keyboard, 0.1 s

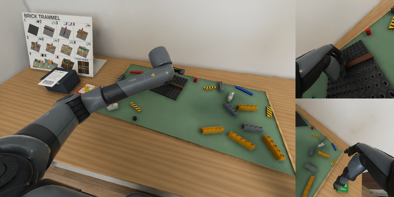R 495 242 244, 0 100 0, 24 0 97, 96, tips 17 -13 122, 29 106 123, 6 107 125, -18 107 121. L 100 437 532, 2 100 3, -34 3 -94, 0, tips 15 -44 103, 24 -48 105, 6 -45 64, -14 -43 57. Base. Camera 456, 0 73 68, 100 0 0

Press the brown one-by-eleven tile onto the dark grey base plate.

L> ring 0 0 -1
